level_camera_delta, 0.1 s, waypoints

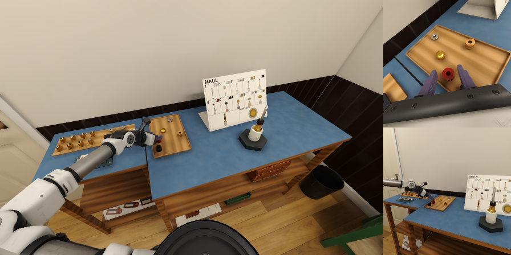R -190 571 530, 33 65 68, 90 -1 -43, 48. Base. Head 13 44. Camera 632, 0 69 72, 100 0 0

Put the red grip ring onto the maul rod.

R503520510 B500500500 E500500
